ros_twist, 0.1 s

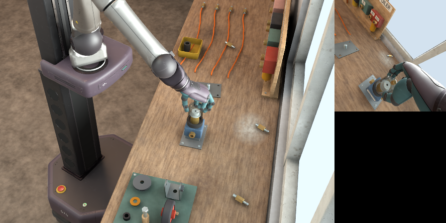R 530 15 140, -1 0 -100, 76 65 -1, 44, tips 15 16 124, 24 75 125, 6 76 125, -10 41 57, -21 40 52. Base. Camera 1037 -911 1179, -39 58 -71, 82 57 1

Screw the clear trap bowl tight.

twist: {linear: {x: 0.000, y: 0.000, z: 0.000}, angular: {x: -0.02, y: 0.01, z: -1.09}}
gripper: {position: 0.029}
thumb: {thumb_x: 0.000, thumb_y: 0.000, thumb_z: 0.000}
index: {index_x: 0.000, index_y: 0.000, index_z: 0.000}
middle: {middle_x: 0.000, middle_y: 0.013, middle_z: 0.001}
ring: {ring_x: -0.001, ring_y: 0.011, ring_z: -0.012}
little: {little_x: -0.004, little_y: 0.009, little_z: -0.008}
cmd_vel: {linear: {x: 0.000, y: 0.000}, angular: {z: 0.00}}
